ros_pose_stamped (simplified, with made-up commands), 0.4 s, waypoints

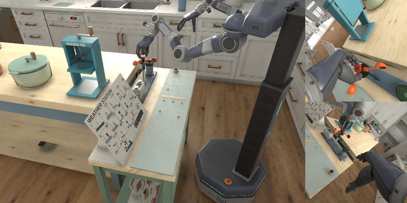R 585 -117 1121, 10 14 -98, 57 80 17, 96, tips 15 -12 123, 21 106 124, 4 106 125, -13 107 122, -28 104 102. L 643 273 1045, 0 0 -100, -12 -99 0, 32, tips 15 -23 124, 24 -70 125, 6 -70 125, -10 -40 66, -21 -39 59. Base. Camera -353 1214 1705, 56 -57 -61, -73 -69 -2
right_pose: {position: {x: 0.5853, y: -0.1169, z: 1.1209}, orientation: {x: 0.302, y: 0.949, z: 0.082, w: 0.027}}
right_gripper: {position: 0.0960}
right_thumb: {thumb_x: 0.0149, thumb_y: -0.0120, thumb_z: 0.1231}
right_index: {index_x: 0.0211, index_y: 0.1057, index_z: 0.1242}
right_middle: {middle_x: 0.0039, middle_y: 0.1063, middle_z: 0.1253}
right_ring: {ring_x: -0.0125, ring_y: 0.1067, ring_z: 0.1216}
right_little: {little_x: -0.0281, little_y: 0.1044, little_z: 0.1022}
left_pose: {position: {x: 0.6427, y: 0.2735, z: 1.0450}, orientation: {x: -0.998, y: 0.062, z: -0.002, w: 0.001}}
left_gripper: {position: 0.0317}
left_thumb: {thumb_x: 0.0152, thumb_y: -0.0233, thumb_z: 0.1243}
left_index: {index_x: 0.0236, index_y: -0.0701, index_z: 0.1250}
left_middle: {middle_x: 0.0061, middle_y: -0.0700, middle_z: 0.1247}
left_ring: {ring_x: -0.0099, ring_y: -0.0403, ring_z: 0.0657}
left_little: {little_x: -0.0211, little_y: -0.0387, little_z: 0.0591}
base: {forward: 0.0000, left: 0.0000, turn_left: 0.000}

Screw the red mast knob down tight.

right_pose: {position: {x: 0.5844, y: -0.1160, z: 1.1215}, orientation: {x: 0.301, y: 0.950, z: 0.082, w: 0.027}}
left_pose: {position: {x: 0.6422, y: 0.2740, z: 1.0450}, orientation: {x: -0.998, y: 0.056, z: 0.000, w: 0.001}}
left_gripper: {position: 0.0292}
left_thumb: {thumb_x: 0.0152, thumb_y: -0.0258, thumb_z: 0.1243}
left_index: {index_x: 0.0236, index_y: -0.0666, index_z: 0.1250}
left_middle: {middle_x: 0.0061, middle_y: -0.0666, middle_z: 0.1247}
left_ring: {ring_x: -0.0100, ring_y: -0.0403, ring_z: 0.0651}
left_little: {little_x: -0.0208, little_y: -0.0387, little_z: 0.0593}
base: {forward: 0.0000, left: -0.0001, turn_left: 0.000}
